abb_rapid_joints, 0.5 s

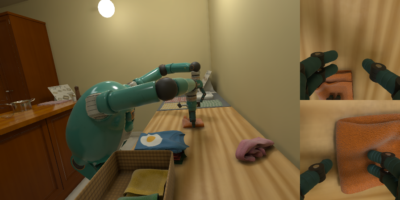R joints 128 36 -85 85 102 -75 -16, 516 72 813, 0 16 -99, -3 99 16, 52, tips 0 -35 145, 12 34 146, -12 34 146. L joints 138 78 -98 92 -69 88 39, 557 278 900, -1 0 -100, 100 -1 -1, 36, tips 0 27 145, 12 -26 147, -12 -26 147. Torso joints 320. Base. Camera 512 -887 1156, -24 95 -18, 97 22 -12
T_ROB_R: MoveAbsJ [127.7,35.9,-84.7,85.5,102.2,-74.7,-15.8], vmax, fine, tool0;
T_ROB_R: g_MoveTo 51.5;
T_ROB_R: Set_thumb [0.0,-34.9,145.5];
T_ROB_R: Set_index [11.5,33.6,146.3];
T_ROB_R: Set_middle [-11.5,33.8,146.3];
T_ROB_L: MoveAbsJ [138.1,78.3,-98.3,91.8,-69.4,87.6,39.4], vmax, fine, tool0;
T_ROB_L: g_MoveTo 35.8;
T_ROB_L: Set_thumb [0.0,27.0,145.4];
T_ROB_L: Set_index [11.5,-25.9,146.5];
T_ROB_L: Set_middle [-11.5,-25.9,146.6];
Set_torso [319.8];
Set_base [0.0,0.0,0.0];

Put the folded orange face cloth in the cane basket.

T_ROB_R: MoveAbsJ [127.3,35.8,-84.8,85.4,101.9,-74.4,-15.8], vmax, fine, tool0;
T_ROB_R: g_MoveTo 51.9;
T_ROB_R: Set_thumb [0.0,-35.2,145.5];
T_ROB_R: Set_index [11.5,33.9,146.4];
T_ROB_R: Set_middle [-11.5,34.1,146.3];
T_ROB_L: g_MoveTo 35.6;
T_ROB_L: Set_thumb [0.0,26.8,145.4];
T_ROB_L: Set_index [11.5,-25.8,146.6];
T_ROB_L: Set_middle [-11.5,-26.6,146.7];
Set_base [0.0,0.1,0.0];
